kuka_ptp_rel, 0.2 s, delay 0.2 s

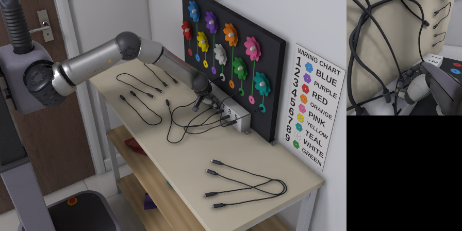R joints 116 12 -7 70 -125 33 13, 644 -241 31, 60 -29 -74, -1 93 -37, 2, tips 17 28 91, 16 47 93, 6 38 53, -8 36 46. Torso joints 724. Base. Camera -89 -1319 1013, 36 70 -62, 87 -49 -6

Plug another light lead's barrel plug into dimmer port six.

PTP_REL {A1 -0.28, A2 -0.30, A3 -0.19, A4 -0.66, A5 -0.05, A6 0.32, A7 0.54}
GRIP(0.0)
